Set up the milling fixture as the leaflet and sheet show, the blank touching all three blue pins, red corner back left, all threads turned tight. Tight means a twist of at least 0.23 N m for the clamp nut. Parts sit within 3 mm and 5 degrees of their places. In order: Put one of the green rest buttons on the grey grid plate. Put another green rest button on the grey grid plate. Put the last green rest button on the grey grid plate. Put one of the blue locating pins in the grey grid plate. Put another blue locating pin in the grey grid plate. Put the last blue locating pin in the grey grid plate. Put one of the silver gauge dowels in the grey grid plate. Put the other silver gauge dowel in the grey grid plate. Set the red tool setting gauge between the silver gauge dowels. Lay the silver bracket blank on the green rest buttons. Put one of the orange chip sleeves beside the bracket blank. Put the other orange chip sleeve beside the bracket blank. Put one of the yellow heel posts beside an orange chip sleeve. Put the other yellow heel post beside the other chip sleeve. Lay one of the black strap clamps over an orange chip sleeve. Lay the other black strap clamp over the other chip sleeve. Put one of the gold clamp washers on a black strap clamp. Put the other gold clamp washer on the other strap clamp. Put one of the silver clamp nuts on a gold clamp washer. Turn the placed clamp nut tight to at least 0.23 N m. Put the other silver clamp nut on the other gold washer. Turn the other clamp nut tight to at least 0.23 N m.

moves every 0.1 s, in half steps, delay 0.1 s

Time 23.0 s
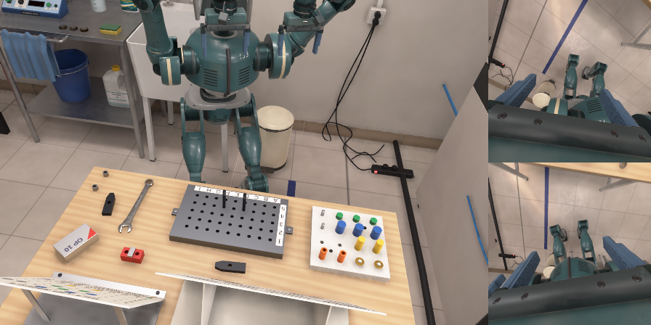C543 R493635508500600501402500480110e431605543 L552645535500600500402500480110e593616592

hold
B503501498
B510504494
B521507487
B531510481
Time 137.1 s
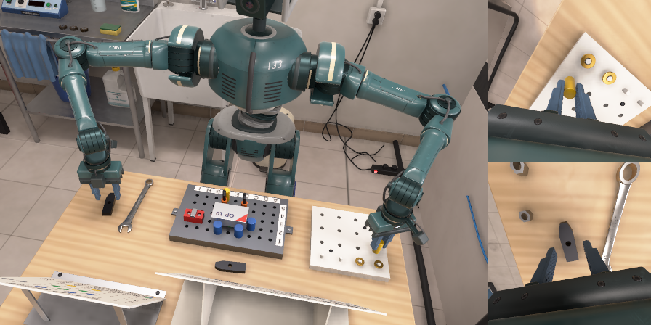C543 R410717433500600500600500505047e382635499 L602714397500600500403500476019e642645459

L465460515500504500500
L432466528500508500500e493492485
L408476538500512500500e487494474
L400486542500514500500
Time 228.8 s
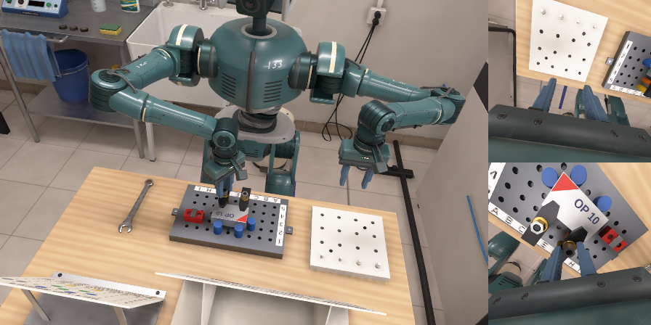C543 R497702430500600500429500430025e425627442 L580676418500600500401500516045e641638458

hold
hold
R500500500500508500500
R500500500500548500500e503494499
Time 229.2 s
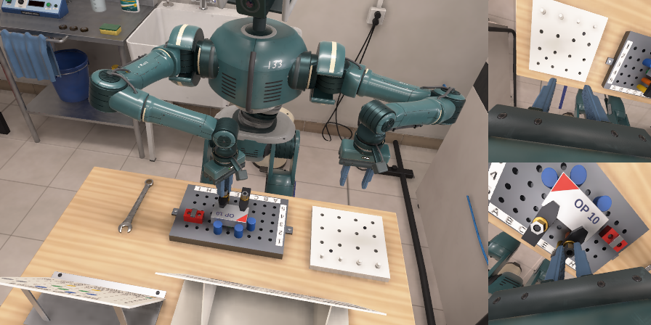C543 R497702430500600500429500430016e425627442 L580676418500600500401500516045e641638458

R500500500498592499500
R500500500498614499500
R500500500498618499500e502494501
R500500500498618499500
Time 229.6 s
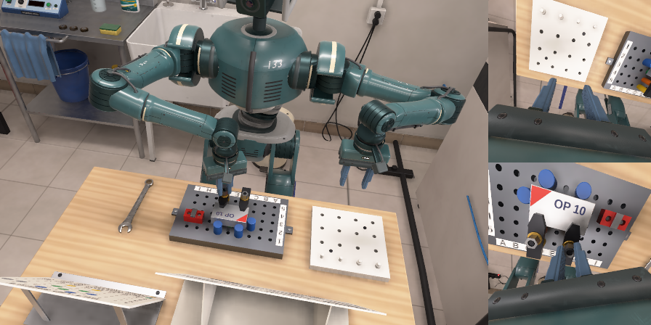C543 R497702430500600500402500478016e425627442 L580676418500600500401500516045e641638458

R500500500498618499500
R498500499498618499500
R498500499498618499500e502492501
R498500499498618499500
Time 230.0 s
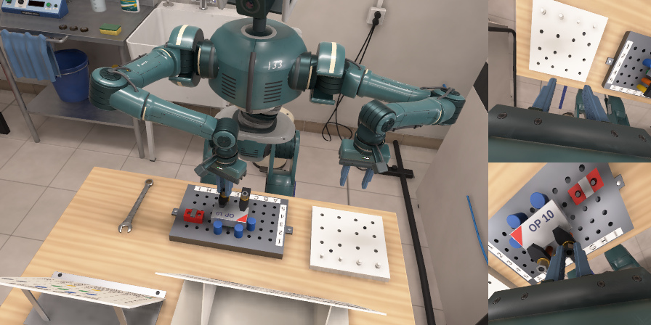C543 R497702430500600501428499569016e425625442 L580676418500600500401500516045e641638458

R498500499498618499500
R498500499497620501500
R498500499497620501500e503492499
R498500499497618501500
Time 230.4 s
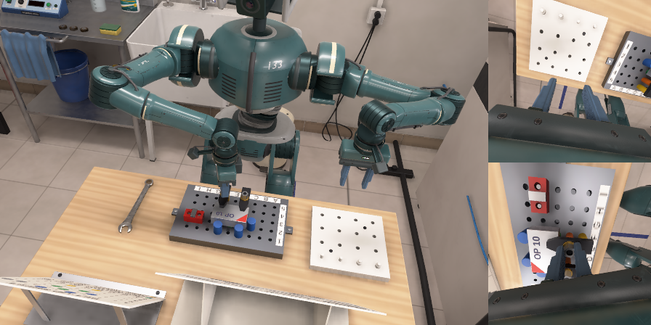C543 R497702430500600501496499600016e425625442 L580676418500600500401500516045e641639458

R498500499497618501500
R498500499497620501500e504490501
R500500500497620501500
R500500500497618501500
